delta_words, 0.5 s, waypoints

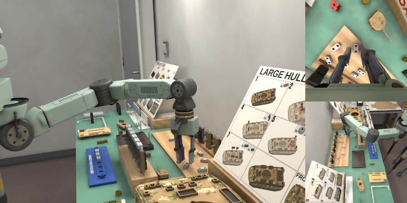R 92 424 955, 0 100 0, -86 0 51, 28. Base. Camera 1275, -1 22 98, 100 6 0

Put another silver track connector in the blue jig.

R down 15 away 1 cw 1 close 28 B500500500
